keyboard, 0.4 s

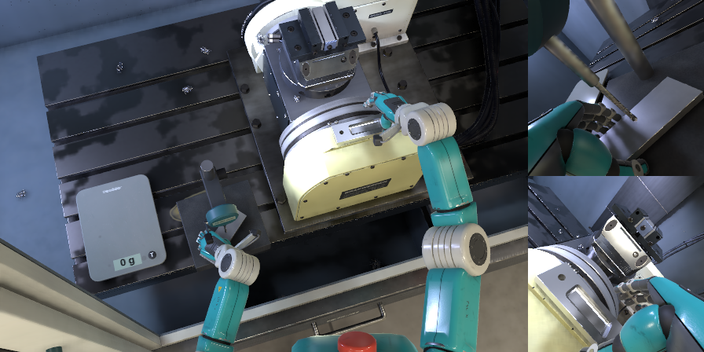R 206 926 481, -17 99 2, -32 -8 94, 60, tips 10 -5 81, 13 66 83, 2 65 83, -9 65 80, -18 63 70. L -96 1169 316, 9 96 25, 84 6 -54, 42, tips 10 -4 82, 14 -57 83, 3 -54 83, -8 -57 80, -18 -54 72. Camera 1200, 0 93 37, 100 0 0

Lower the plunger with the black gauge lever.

R> a35 r29 s33 i10 q6 j4 x2 thumb 0 1 0 index 1 -1 0 L> x7 thumb -1 0 0 index 0 6 0 middle 0 -1 0 ring 0 6 0 little 0 5 0
